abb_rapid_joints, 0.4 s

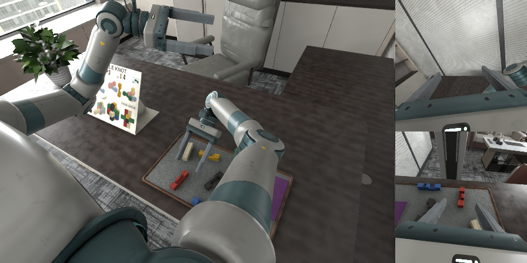R joints 61 -1 -81 50 -75 106 -120, 482 61 61, -77 9 -64, 12 99 0, 90. L joints 53 31 -27 124 -111 62 -5, 624 28 506, 48 -85 -21, -87 -44 -21, 128. Torso joints 778. Base. Camera 98 -269 746, 57 40 -72, 51 -86 -8
T_ROB_R: MoveAbsJ [61.2,-0.9,-80.9,49.6,-75.5,105.6,-120.4], vmax, fine, tool0;
T_ROB_R: g_MoveTo 89.7;
T_ROB_L: MoveAbsJ [53.1,30.5,-27.1,123.5,-110.9,62.4,-5.4], vmax, fine, tool0;
T_ROB_L: g_MoveTo 128.0;
Set_torso [778.4];
Set_base [0.0,0.0,0.0];

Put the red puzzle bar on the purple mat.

T_ROB_R: MoveAbsJ [58.8,-0.3,-81.9,51.7,-77.0,102.9,-120.0], vmax, fine, tool0;
T_ROB_R: g_MoveTo 43.6;
